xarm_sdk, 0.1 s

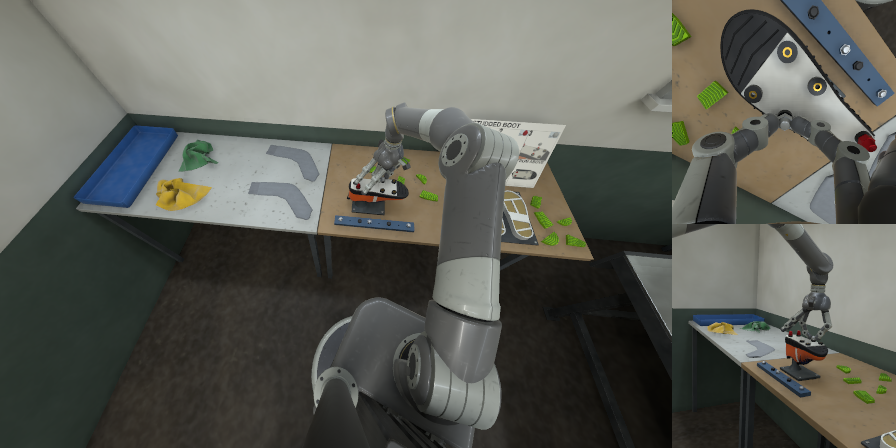R 692 305 179, 0 0 -100, -86 51 0, 12, tips 0 -17 176, 30 126 155, 0 19 177, -30 126 155. Camera 0 187 934, 44 23 -87, 45 -89 0
arm.set_servo_cartesian([691.5, 304.8, 179.3, -179.7, 0.0, -121.0])
arm.set_gripper_position(69)
arm.move_thumb(0.0, -17.1, 175.8)
arm.move_index(30.3, 126.3, 155.2)
arm.move_middle(0.0, 18.6, 176.6)
arm.move_ring(-30.3, 126.3, 155.3)

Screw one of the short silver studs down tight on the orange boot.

arm.set_servo_cartesian([689.3, 306.0, 179.0, -179.8, 0.0, -126.5])
arm.set_gripper_position(0)
arm.move_thumb(0.0, -6.0, 171.6)
arm.move_middle(0.0, 9.1, 173.3)
arm.move_ring(-30.3, 126.5, 155.1)
